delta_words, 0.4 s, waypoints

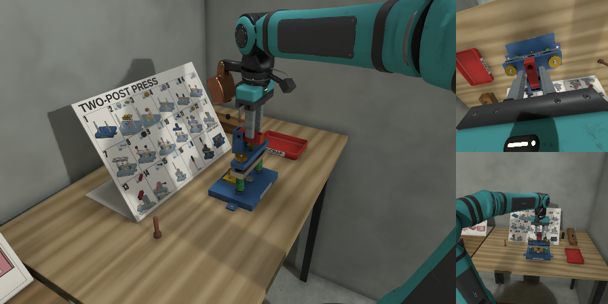R 66 352 703, 0 100 0, -49 0 -87, 29. Camera 530, 1 51 86, 100 -1 0

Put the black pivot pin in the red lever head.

R left 21 up 49 away 64 tipaway 2 ccw 11 tipleft 5 open 3
